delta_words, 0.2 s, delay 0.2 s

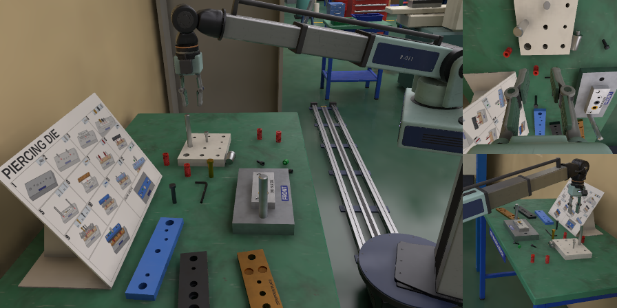R -129 353 1024, 1 100 -1, 100 -1 -8, 30. Base. Camera 556, -2 46 89, 100 4 0

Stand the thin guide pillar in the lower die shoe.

R left 28 down 27 away 53 tipaway 0
